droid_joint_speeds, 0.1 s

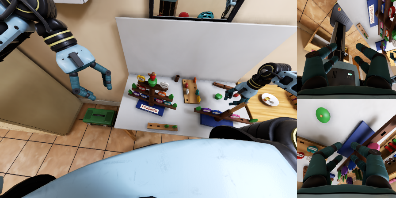R joints 92 110 -109 99 -88 77 -21, 278 -563 146, -4 11 -99, -99 -15 2, 19, tips 19 -18 131, 19 18 131, -19 18 131, -19 -18 131. L joints 92 42 -70 108 -56 105 15, 343 96 390, -37 -20 -91, 48 -88 0, 43, tips 19 29 131, 19 -30 131, -19 -30 131, -19 29 131. Torso joints 778. Base. Head -14 60. Camera 117 -18 661, 48 -12 -87, -24 -97 0

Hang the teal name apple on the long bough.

[-0.16, -0.78, -0.10, -0.20, -0.10, -0.30, -0.79, 0.83, 0.000, 0.000, 0.000, 0.000, 0.000, 0.000, 0.000, 0.000, 0.000, 0.000, 0.000, 0.000, 0.00, 0.00, 0.00, 0.01, 0.00, 0.00, 0.01, 0.62, 0.000, 0.000, 0.000, 0.000, 0.000, 0.000, 0.000, 0.000, 0.000, 0.000, 0.000, 0.000, 0.000, 0.000, 0.000, 0.00, 0.00, 0.00]
